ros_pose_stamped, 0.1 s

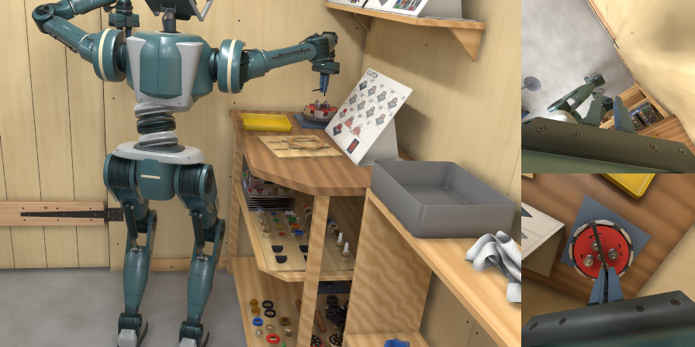R 500 -536 983, 0 -1 -100, 57 82 -1, 4. L 300 260 1118, 0 0 -100, 82 -57 0, 20. Base. Camera -1673 -484 1388, 93 8 -35, 11 -99 7
right_pose: {position: {x: 0.5001, y: -0.5361, z: 0.9828}, orientation: {x: 0.297, y: 0.955, z: -0.004, w: 0.002}}
right_gripper: {position: 0.0040}
left_pose: {position: {x: 0.2999, y: 0.2602, z: 1.1184}, orientation: {x: -0.886, y: -0.464, z: -0.001, w: 0.002}}
left_gripper: {position: 0.0204}
base: {forward: 0.0000, left: 0.0000, turn_left: 0.000}

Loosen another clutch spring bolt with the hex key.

right_pose: {position: {x: 0.5010, y: -0.5372, z: 0.9826}, orientation: {x: 0.498, y: 0.867, z: 0.000, w: 0.006}}
right_gripper: {position: 0.0005}
left_pose: {position: {x: 0.2999, y: 0.2604, z: 1.1180}, orientation: {x: -0.886, y: -0.464, z: -0.001, w: 0.002}}
base: {forward: -0.0002, left: 0.0000, turn_left: 0.000}
